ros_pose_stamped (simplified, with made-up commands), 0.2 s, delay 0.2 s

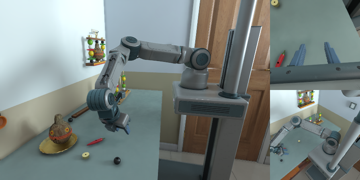R 393 340 93, -15 -56 -82, -97 25 0, 44. Base. Camera 229 862 434, 20 -94 -28, -98 -21 1
pose: {position: {x: 0.3926, y: 0.3400, z: 0.0927}, orientation: {x: 0.584, y: -0.753, z: 0.186, w: 0.241}}
gripper: {position: 0.0436}
base: {forward: 0.0000, left: 0.0000, turn_left: 0.000}

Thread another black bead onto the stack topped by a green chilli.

pose: {position: {x: 0.3883, y: 0.4254, z: 0.0602}, orientation: {x: 0.585, y: -0.753, z: 0.185, w: 0.238}}
base: {forward: 0.0001, left: 0.0000, turn_left: 0.000}
